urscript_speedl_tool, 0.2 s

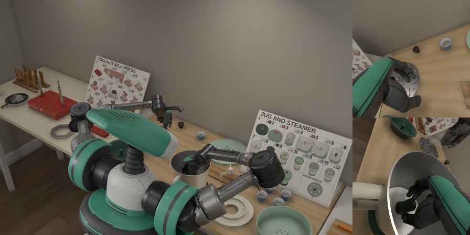R 41 1151 1315, 1 100 -1, -47 1 88, 34, tips 15 22 125, 23 71 125, 6 72 125, -10 40 66, -21 39 59. L -63 1088 1611, 0 100 -1, -20 -1 -98, 38, tips 15 -20 124, 24 -73 125, 6 -74 125, -10 -40 66, -21 -39 60. Base. Camera 1234, -1 54 84, 100 2 0

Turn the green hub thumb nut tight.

speedl(in_tool([-0.002, 0.003, 0.000, 0.00, -0.01, -1.38]), a=5) # right
rq_move(164) # right
set_thumb([0.000, 0.000, 0.000]) # right
set_index([0.000, 0.000, 0.000]) # right
set_middle([0.000, 0.000, 0.000]) # right
set_ring([0.000, 0.000, 0.000]) # right
set_little([0.000, 0.000, 0.000]) # right
speedl(in_tool([0.000, 0.000, 0.000, 0.00, 0.00, 0.00]), a=5) # left
rq_move(154) # left
set_thumb([0.000, 0.000, 0.000]) # left
set_index([0.000, 0.000, 0.000]) # left
set_middle([0.000, 0.000, 0.000]) # left
set_ring([0.000, 0.000, 0.000]) # left
set_little([0.000, 0.000, 0.000]) # left
set_base([0.000, 0.000, 0.00])
